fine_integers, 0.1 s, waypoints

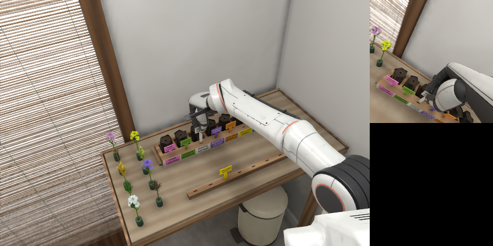R 676 95 141, 7 0 -100, 100 5 7, 0, tips 21 57 176, 34 75 178, 8 76 178, -15 61 79, -31 60 72. Base. Camera -80 356 918, 70 -19 -68, -33 -94 -8
67563,9501,14135,21275,22356,718,0,2101,5661,17595,3371,7515,17775,834,7572,17755,-1455,6057,7943,-3128,5995,7185,0,0,0

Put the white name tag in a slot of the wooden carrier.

67629,9364,13249,21281,22359,712,0,2131,6574,17294,3279,7174,17660,841,7152,17523,-1412,6032,7921,-3064,5992,7168,-16,39,0
